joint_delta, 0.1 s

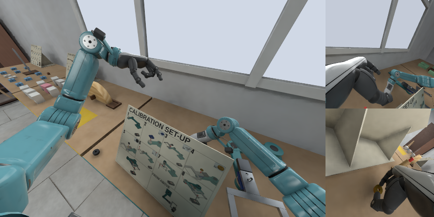R joints 58 18 -54 73 79 -74 -58, 507 -42 19, 0 0 -100, -11 99 0, 11, tips 18 28 107, 18 64 108, 7 44 65. L joints 70 38 -18 90 103 -90 33, 500 172 385, -41 -71 -58, -87 50 0, 43, tips 15 -7 124, 15 -87 126, 6 -43 74. Torso joints 285. Base. Head 17 39. Camera 159 25 551, 75 23 -63, 29 -96 0

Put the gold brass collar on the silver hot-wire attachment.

R508543517594513462559489t500503498i501495498m500500500 L500500500501500500500499t500500500i500500500m500500499 B500500500 E499500
